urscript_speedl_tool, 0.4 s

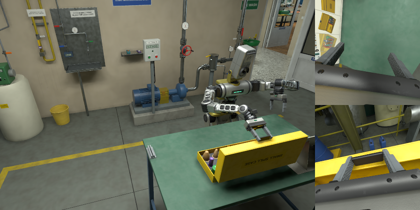R 591 729 905, 26 34 -91, -96 0 -28, 70. L 931 825 1373, -1 93 -36, -25 35 90, 107. Base. Camera 1037, -1 49 87, 100 2 0

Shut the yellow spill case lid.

speedl(in_tool([-0.034, 0.000, -0.099, -0.01, -0.09, 0.00]), a=5) # right
rq_move(105) # right
speedl(in_tool([0.000, 0.000, 0.000, 0.00, 0.00, 0.00]), a=5) # left
rq_move(6) # left
set_base([0.000, 0.000, 0.000])
